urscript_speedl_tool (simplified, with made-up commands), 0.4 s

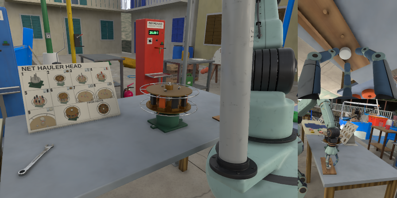R 547 359 983, -1 100 0, 59 1 81, 47, tips 0 -32 147, 27 16 147, -27 16 147. Base. Camera 403, 1 31 95, 100 -2 0

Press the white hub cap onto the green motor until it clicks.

speedl(in_tool([0.000, -0.001, 0.043, 0.00, 0.00, 0.00]), a=5)
rq_move(171)
set_thumb([0.000, 0.000, 0.000])
set_index([0.000, 0.000, 0.000])
set_middle([0.000, 0.000, 0.000])
set_base([0.000, 0.000, 0.000])
